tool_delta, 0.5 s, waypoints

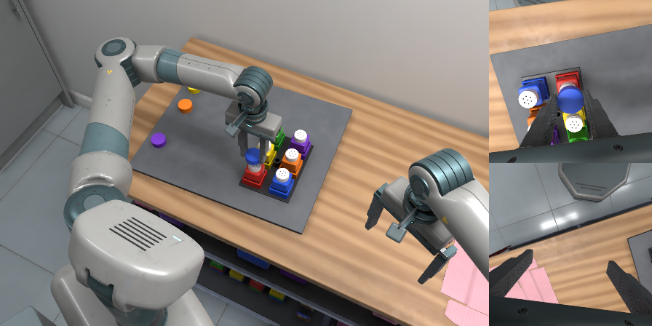R 274 861 372, 0 100 0, -59 0 81, 128. L -1 1026 713, 0 100 0, -90 -1 44, 43. Base. Camera 1958, -2 83 56, 100 2 0

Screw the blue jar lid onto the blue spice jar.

R500500500500500500500 L499421506501501402496 B500500500
